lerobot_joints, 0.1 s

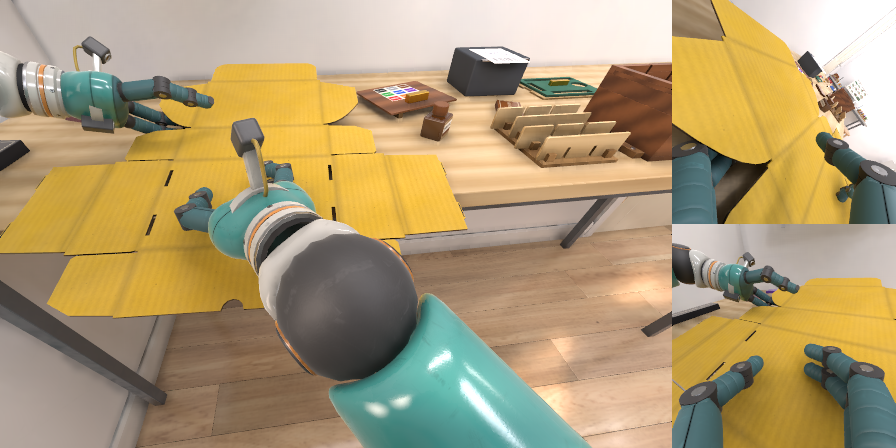R joints 9 -4 -35 105 -22 -32 108, 465 75 830, 86 43 -27, 44 -90 -2, 44, tips 0 -31 145, 12 30 147, -12 30 147. L joints 52 17 17 50 75 -81 50, 634 145 851, 31 -88 -35, -59 -47 66, 70, tips 0 44 146, 12 -43 147, -12 -43 147. Torso joints 469. Base. Head -8 44. Camera 189 -11 1023, 71 -10 -69, -13 -99 0
{"right_j1.pos": 9.0, "right_j2.pos": -4.1, "right_j3.pos": -34.7, "right_j4.pos": 105.3, "right_j5.pos": -22.3, "right_j6.pos": -32.2, "right_j7.pos": 107.9, "right_grip.pos": 35, "right_thumb_x.pos": 0.0, "right_thumb_y.pos": -31.3, "right_thumb_z.pos": 145.4, "right_index_x.pos": 11.5, "right_index_y.pos": 30.0, "right_index_z.pos": 146.9, "right_middle_x.pos": -11.5, "right_middle_y.pos": 29.7, "right_middle_z.pos": 146.7, "left_j1.pos": 52.0, "left_j2.pos": 17.2, "left_j3.pos": 16.9, "left_j4.pos": 49.8, "left_j5.pos": 74.7, "left_j6.pos": -81.1, "left_j7.pos": 50.4, "left_grip.pos": 56, "left_thumb_x.pos": 0.0, "left_thumb_y.pos": 44.1, "left_thumb_z.pos": 145.8, "left_index_x.pos": 11.5, "left_index_y.pos": -43.3, "left_index_z.pos": 146.7, "left_middle_x.pos": -11.5, "left_middle_y.pos": -43.1, "left_middle_z.pos": 146.5, "t1.pos": 469.2, "forward.pos": 0.0, "left.pos": 0.0, "turn_left.pos": 0.0, "pan.pos": -7.6, "tilt.pos": 43.9}

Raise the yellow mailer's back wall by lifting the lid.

{"right_j1.pos": 9.0, "right_j2.pos": -4.2, "right_j3.pos": -34.5, "right_j4.pos": 104.5, "right_j5.pos": -22.4, "right_j6.pos": -31.6, "right_j7.pos": 108.0, "right_grip.pos": 35, "right_thumb_x.pos": 0.0, "right_thumb_y.pos": -31.4, "right_thumb_z.pos": 145.8, "right_index_x.pos": 11.5, "right_index_y.pos": 30.4, "right_index_z.pos": 147.3, "right_middle_x.pos": -11.5, "right_middle_y.pos": 30.0, "right_middle_z.pos": 147.1, "left_j1.pos": 52.1, "left_j2.pos": 17.3, "left_j3.pos": 16.9, "left_j4.pos": 49.6, "left_j5.pos": 74.7, "left_j6.pos": -81.1, "left_j7.pos": 50.4, "left_grip.pos": 55, "left_thumb_x.pos": 0.0, "left_thumb_y.pos": 43.8, "left_thumb_z.pos": 145.8, "left_index_x.pos": 11.5, "left_index_y.pos": -42.6, "left_index_z.pos": 146.8, "left_middle_x.pos": -11.5, "left_middle_y.pos": -43.8, "left_middle_z.pos": 146.5, "t1.pos": 469.1, "forward.pos": 0.2, "left.pos": 0.1, "turn_left.pos": 0.0, "pan.pos": -7.6, "tilt.pos": 43.9}
